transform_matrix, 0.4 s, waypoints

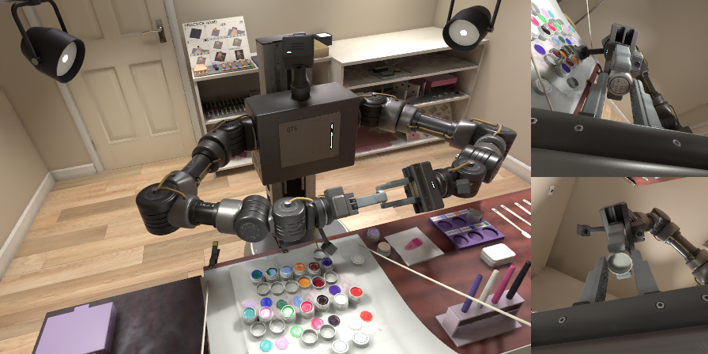R 535 1 150, 3 100 0, -71 2 -71, 31. L 534 22 151, -3 -100 0, -71 2 71, 30. Base. Camera 1029 -355 623, -81 17 -57, 26 96 -8
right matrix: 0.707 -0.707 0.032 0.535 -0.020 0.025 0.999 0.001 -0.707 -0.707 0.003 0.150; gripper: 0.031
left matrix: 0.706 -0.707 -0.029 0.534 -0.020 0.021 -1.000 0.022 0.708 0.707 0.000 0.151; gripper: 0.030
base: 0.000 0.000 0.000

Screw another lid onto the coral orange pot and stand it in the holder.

right matrix: 0.707 -0.707 0.032 0.536 -0.021 0.025 0.999 0.001 -0.707 -0.707 0.003 0.150; gripper: 0.042
left matrix: 0.706 -0.707 -0.029 0.534 -0.020 0.021 -1.000 0.022 0.708 0.707 0.001 0.151; gripper: 0.001
